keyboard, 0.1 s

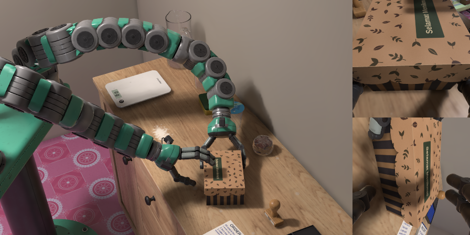R 6 1160 1187, 85 53 -3, 53 -85 -2, 93, tips 0 -56 146, 12 54 147, -12 54 147. L 77 1204 1262, -3 56 -83, -100 4 7, 110, tips 0 64 147, 12 -64 147, -12 -62 148. Camera 1234, -4 62 78, 100 6 0

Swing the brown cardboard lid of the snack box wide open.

L> a4 w1 x15
